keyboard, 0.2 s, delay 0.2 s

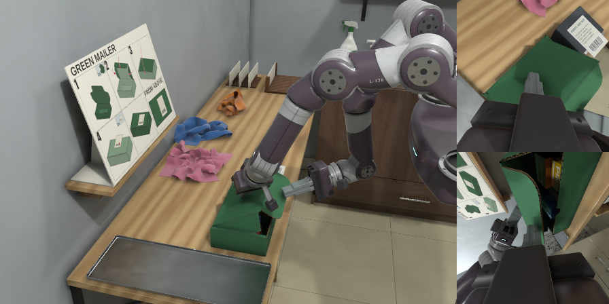R 165 705 1040, -94 26 -20, 28 96 -8, 0. L 43 715 1051, -21 79 57, 94 0 35, 0. Base. Camera 841, 0 49 87, 100 0 0

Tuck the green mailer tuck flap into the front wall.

R> a11 f11 w3 i1 j6 L> d1 f3
